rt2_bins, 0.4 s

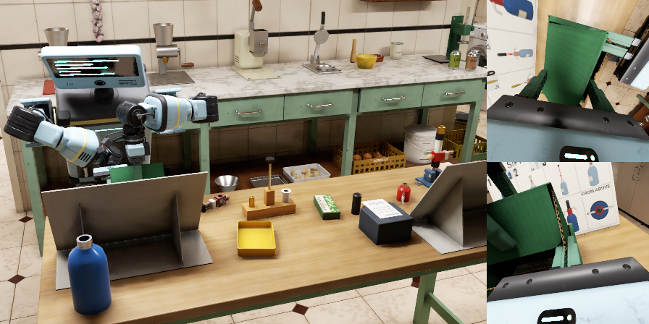R 539 -22 97, 98 -4 -20, -5 -100 -4, 2. L 566 54 149, 6 0 -100, -100 0 -6, 76. Base. Camera 2053 -88 826, -87 29 -39, 31 95 0

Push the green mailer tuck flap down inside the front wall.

0 128 128 128 129 128 128 217 128 128 128 128 128 128 79 128 128 128
